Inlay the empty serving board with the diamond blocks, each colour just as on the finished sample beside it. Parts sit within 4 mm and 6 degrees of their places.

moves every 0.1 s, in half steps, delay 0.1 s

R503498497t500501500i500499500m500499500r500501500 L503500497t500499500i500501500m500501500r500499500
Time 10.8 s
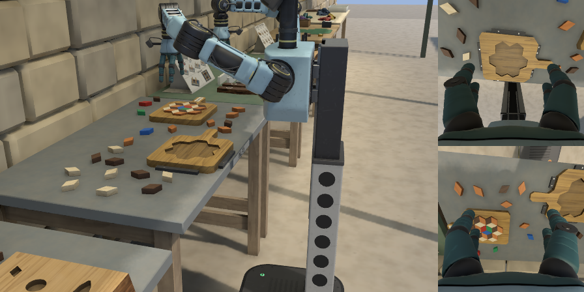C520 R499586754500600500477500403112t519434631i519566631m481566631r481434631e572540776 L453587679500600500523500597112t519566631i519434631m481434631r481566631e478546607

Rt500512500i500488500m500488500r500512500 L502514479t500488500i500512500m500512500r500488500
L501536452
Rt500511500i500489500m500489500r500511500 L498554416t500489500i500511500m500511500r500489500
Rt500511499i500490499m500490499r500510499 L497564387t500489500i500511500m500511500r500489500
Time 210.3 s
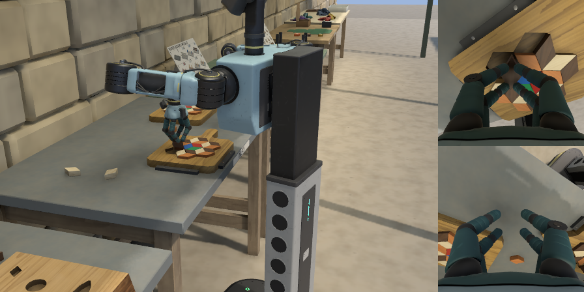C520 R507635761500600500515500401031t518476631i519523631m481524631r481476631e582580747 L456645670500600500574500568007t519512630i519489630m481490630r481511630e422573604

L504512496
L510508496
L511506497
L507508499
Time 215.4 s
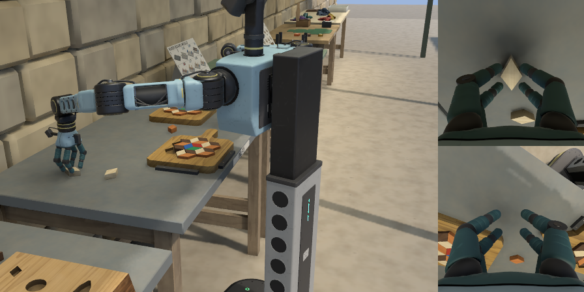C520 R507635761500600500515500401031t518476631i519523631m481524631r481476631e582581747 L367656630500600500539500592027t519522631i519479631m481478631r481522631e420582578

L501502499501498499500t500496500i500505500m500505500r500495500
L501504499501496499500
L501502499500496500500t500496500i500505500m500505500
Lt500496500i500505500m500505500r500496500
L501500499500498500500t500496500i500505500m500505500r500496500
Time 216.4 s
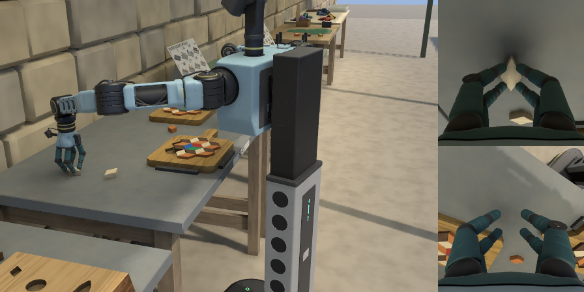C520 R507635761500600500515500401031t518476631i519523631m481524631r481476631e582581747 L367656630500600500537500593012t519515630i519487631m481486631r481515631e420582578

L504488499i500506497m500507497
L503476500500502500500t500497499i500505498m500505498r500494498e500484500
L510452504500508500500i500507498m500506498r500493498
L522436512500516500500t499496499i500508497m500508497r500492497
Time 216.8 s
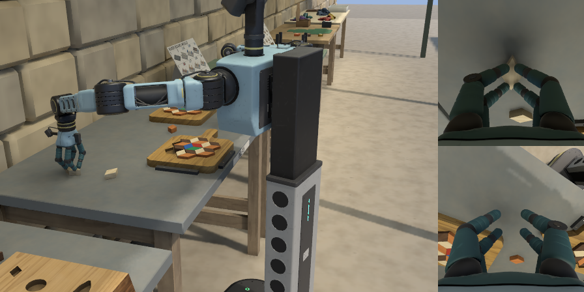C520 R507635761500600500515500401031t518476631i519523631m481524631r481476631e582580747 L367653631500600500537500593006t519513629i519490629m481490629r481512630e420580577

L547432527500532500500t499495498i500509496m500509496r500490496
L571438543500544500500t500494498i500510496m500510496r500489496
L595458559500554500500t500493498i500511495m500511495r500488495
L611476571500556500500t500492497i500513494m500512494r500486494
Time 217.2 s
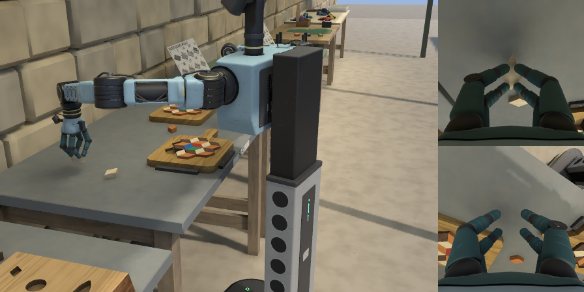C520 R507634761500600500515500401031t518476631i519523631m481524631r481476631e582580747 L376642636500600500555500584006t519513630i519490630m481490630r481512630e421575574

L621492575500556500500t499491496i500514493m500514493r500485493
L624496575500556497500i500515493m500515493r500484493
L624500575500558497500e496490537
L625500577500558497500
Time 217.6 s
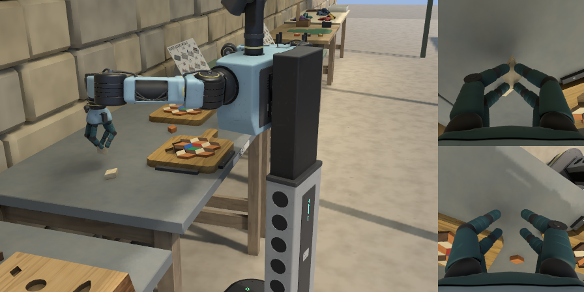C520 R507635761500600500515500401031t518476631i519523631m481524631r481476631e582580747 L396641649499600500579501561006t519512630i519490630m481490630r481512630e421574578

L625500577501558499500
L624500578501556499500
L624500578501556499500
L625500577500558497500
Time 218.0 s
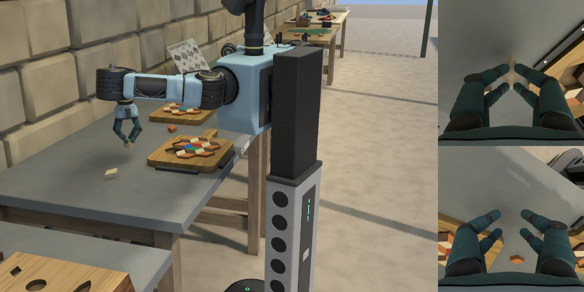C520 R507635761500600500515500401031t518476631i519523631m481524631r481476631e582580747 L418641663499600500595501530006t519512630i519490630m481490630r481512630e420573589

L624500575501558499500
L623500574501556499500e518496594
L614504571501554499500
L605508563501552499500
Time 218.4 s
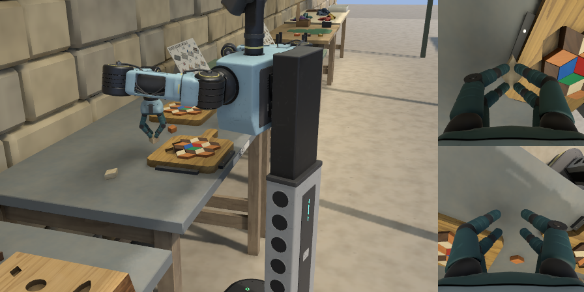C520 R507635761500600500515500401031t518476631i519523631m481524631r481476631e582580747 L439641676499600500600500496006t519512630i519490630m481490630r481512630e423572605

L584514550501544499500
L561516535501532499500
L535512519501518499500
hold
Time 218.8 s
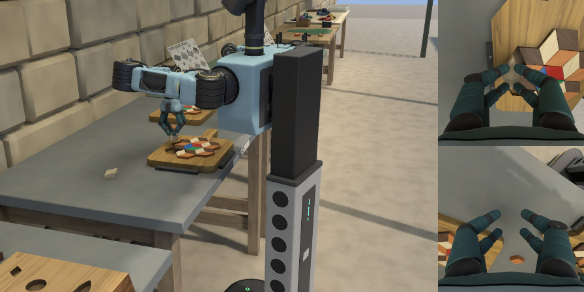C520 R507635761500600500515500401031t518476631i519523631m481524631r481476631e582580747 L453643685500600500596500471006t519512630i519490630m481490630r481512630e426574615

hold
hold
hold
hold
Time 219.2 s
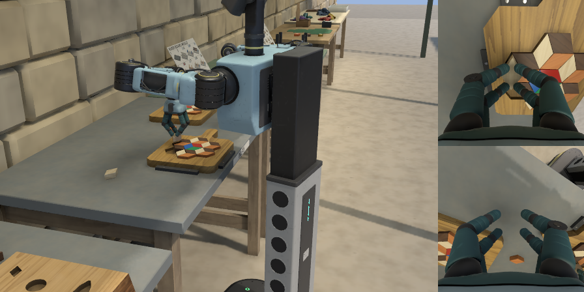C520 R507635761500600500515500401031t518476631i519523631m481524631r481476631e582580747 L454644686500600500595500469006t519512630i519490630m481490630r481512630e427574616

hold
hold
L499500496
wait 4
L500500497500498500500
L500504497500496500500
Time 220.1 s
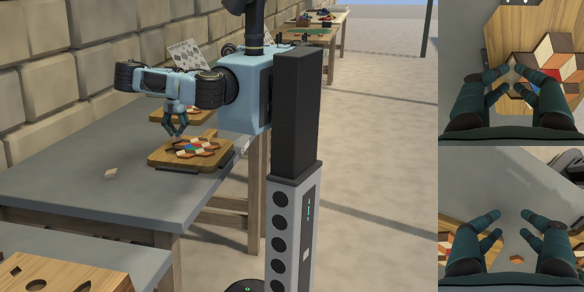C520 R507635761500600500515500401031t518476631i519523631m481524631r481476631e582580747 L454644686500600500595500470006t519512630i519490630m481490630r481512630e426574615

L500508497500494500500
L500512497
L500512497
L502510496
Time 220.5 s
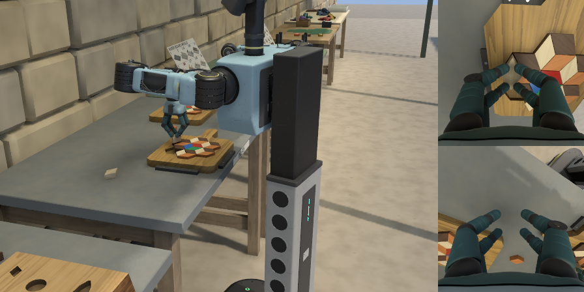C520 R507635761500600500515500401031t518476631i519523631m481524631r481476631e582580747 L454646686500600500596500472006t519512630i519490630m481490630r481512630e427575616

L503508494
L504508493
L503508494
L502510496
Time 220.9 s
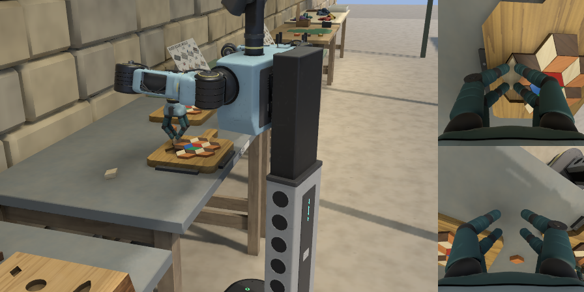C520 R507635761500600500515500401031t518476631i519523631m481524631r481476631e582580747 L454647685500600500596500472006t519512630i519490630m481490630r481512630e426576616

L500512497
L500512497
L500510497
hold
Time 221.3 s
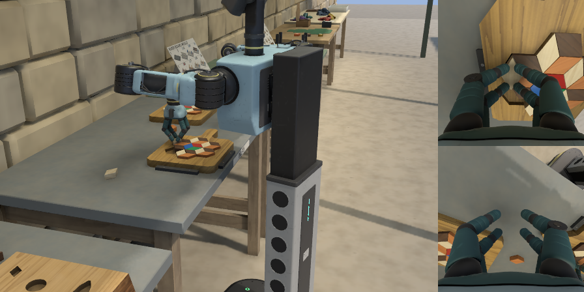C520 R507635761500600500515500401031t518476631i519523631m481524631r481476631e582580747 L454650685500600500596500472006t519512630i519490630m481490630r481512630e427577616

L501502499
hold
hold
hold
R472506491500472500500t500502499i500498499m500497499r500503499 L500500497i500514493m500514493r500485493
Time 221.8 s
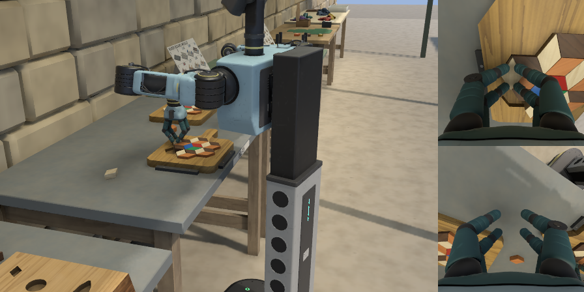C520 R507635761500600500515500401031t518476631i519523631m481524631r481476631e582580747 L454650685500600500596500472006t519512630i519490630m481490630r481512630e427577616

R441514482500446500500t500505498i500493498m500492498r500508498 Lt500498499i500505497m500505497r500494497
R400522471500426500500t500502500i500497500m500497500r500503500 Lt500507501i500493500m500493500r500506500
R375524464501420501500t500504500i500494499m500494499r500506499 L499498499t500511501i500487501m500487501r500511501
R357524460501418501500t500498501i500502501m500503501r500497501 L500488497t499511501i500485502m500485502r500512501
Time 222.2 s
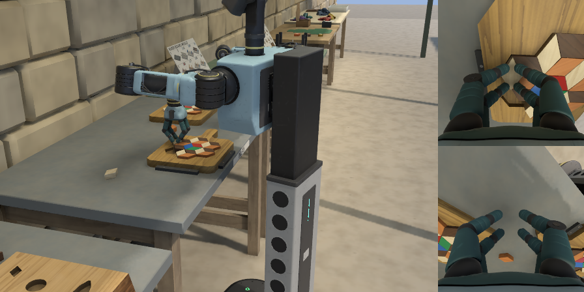C520 R496637759501600499545499411024t518480630i519519630m481519630r481481630e569586752 L454650685500600500596500472011t519515630i519488629m481488629r481513630e427577616

R354522457501418501500e356534508 L499472496i500490502m500491502
R353522455501418501500 L496450487i500496501m500496501r500504501
R354524457503418503500t500499500 L486434474500496500500i500499500
R355534458501418504500 L466430438500492500500
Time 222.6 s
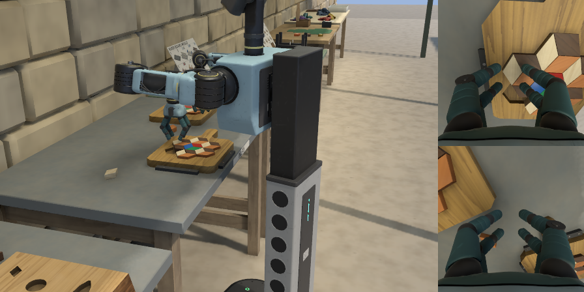C520 R470642752501600499582498443026t518478631i519521631m481521631r481479631e543592752 L453645685500600500596500472031t518524631i519477631m481477631r481524631e426574613

R362544460501422504500 L443434405500488500500
R390550466503432503500 L427456377500486500500
R423550474503444503500 L418478365500486500500
R459544486503464503500 L419494362497486500500
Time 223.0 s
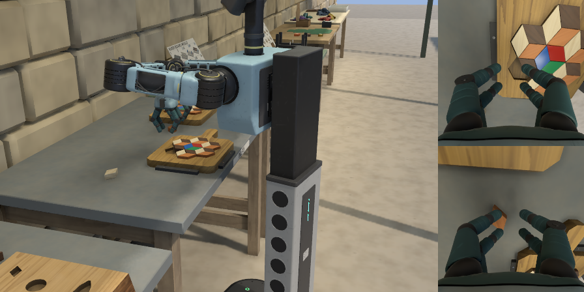C520 R448650746501600499599499485027t518478631i519521631m481522631r481478631e523595744 L443635669500600501598500479031t518524631i519477631m481477631r481524631e421570592

R483534494 L419498362497486500500e508504352
R497522500500494503500 L419500362497486500500e522506355
L419500362497484500500
L417502361497484500500
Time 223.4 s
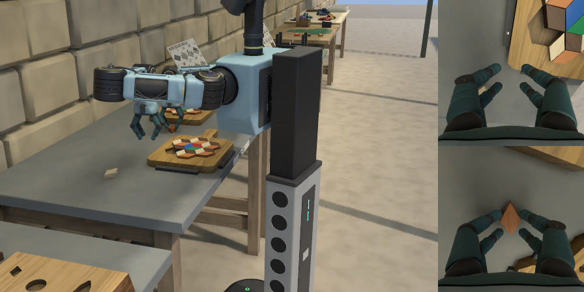C520 R444656745501600500600499497027t518478631i519521631m481522631r481478631e521596743 L429634645500600501599500487031t518524631i519477631m481477631r481524631e424571565

L417502361497486500500
L417500361497486500500
L419500362497486500500
L423500369499486501500
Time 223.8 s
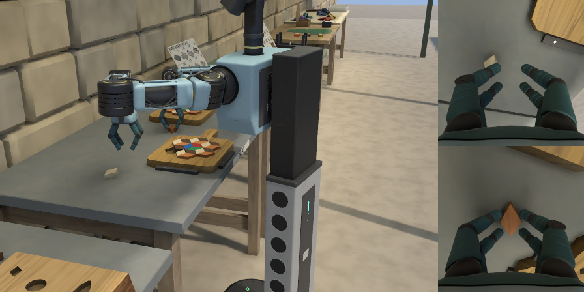C520 R444656745500600500600500497027t518478631i519521631m481522631r481478631e521596743 L414634621501600501600499496031t518524631i519477631m481477631r481524631e434576544

L431500381497486503500
L446500405496488501500
L459500431497490500500
L476500460
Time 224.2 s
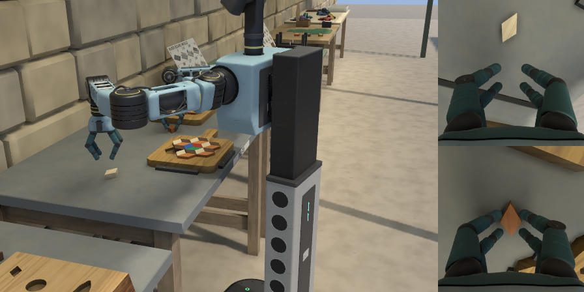C520 R444656745500600500600500497027t518478631i519521631m481522631r481478631e521596743 L402634602500600501600500504031t518524631i519477631m481477631r481524631e442578536

L491500481499498501500
hold
hold
hold
